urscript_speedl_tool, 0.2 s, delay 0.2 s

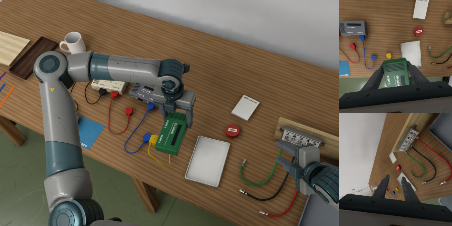R 238 1030 504, -28 65 71, 3 74 -67, 44. L -82 1072 662, 0 100 0, 94 0 -34, 77. Camera 2090, -9 84 54, 99 10 0

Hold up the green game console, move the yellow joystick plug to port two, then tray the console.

speedl(in_tool([0.000, 0.000, 0.000, 0.00, 0.00, 0.00]), a=5) # right
rq_move(168) # right
speedl(in_tool([0.010, 0.004, 0.022, 0.00, 0.00, 0.00]), a=5) # left
rq_move(121) # left
